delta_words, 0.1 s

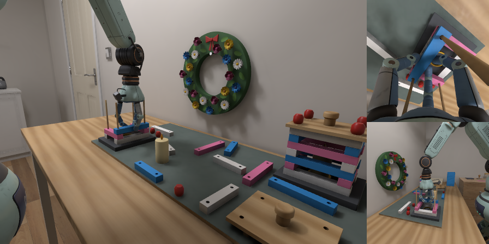R -189 206 723, -2 100 -6, -72 3 69, 24, tips 0 -27 147, 15 10 145, -13 9 146. Base. Camera 283, 0 25 97, 100 -1 0

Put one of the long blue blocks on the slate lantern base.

R down 1 open 12t500493500i508503501m490504501 B500500500
